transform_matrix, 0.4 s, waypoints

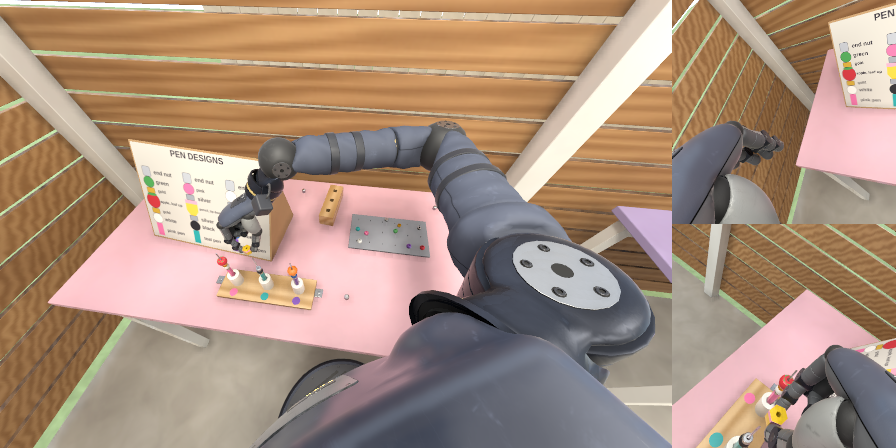R 447 -29 197, -18 10 -98, 50 87 0, 4, tips 15 34 124, 16 61 126, 7 44 65, -10 42 57, -22 41 52. L 445 354 442, 0 0 -100, -100 0 0, 96, tips 15 12 123, 21 -106 124, 4 -106 125, -13 -107 122, -28 -104 102. Base. Head -34 52. Camera 113 -42 625, 51 -35 -79, -56 -83 0
right matrix: -0.848 0.498 -0.182 0.447 0.487 0.867 0.104 -0.029 0.209 0.000 -0.978 0.197; gripper: 0.004; thumb: 0.015 0.034 0.124; index: 0.016 0.061 0.126; middle: 0.007 0.044 0.065; ring: -0.010 0.042 0.057; little: -0.022 0.041 0.052
left matrix: 0.000 -1.000 -0.001 0.445 -1.000 0.000 -0.001 0.354 0.001 0.001 -1.000 0.442; gripper: 0.096; thumb: 0.015 0.012 0.123; index: 0.021 -0.106 0.124; middle: 0.004 -0.106 0.125; ring: -0.013 -0.107 0.122; little: -0.028 -0.104 0.102
base: 0.000 0.000 0.000
head: -0.595 0.904

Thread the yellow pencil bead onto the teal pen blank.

right matrix: -0.852 0.497 -0.164 0.440 0.484 0.867 0.114 -0.030 0.199 0.018 -0.980 0.193; gripper: 0.000; thumb: 0.016 0.041 0.122; index: 0.017 0.054 0.124; middle: 0.007 0.044 0.066; ring: -0.011 0.042 0.057; little: -0.021 0.041 0.052
left matrix: 0.001 -1.000 -0.001 0.445 -1.000 -0.001 -0.001 0.354 0.001 0.001 -1.000 0.442
